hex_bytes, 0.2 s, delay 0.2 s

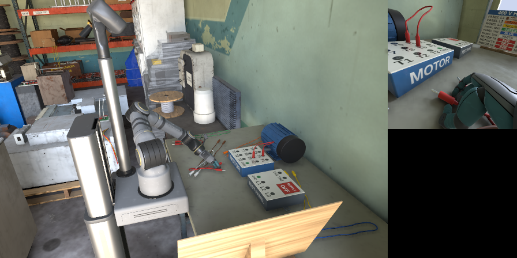R 84 766 1218, 53 82 22, 39 0 -92, 12, tips 15 22 90, 15 57 91, 5 36 62. Base. Camera 764, -2 41 91, 100 6 0

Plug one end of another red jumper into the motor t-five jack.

800800800800800800F0E7FE80D7FD8017D97FD800800800800800800
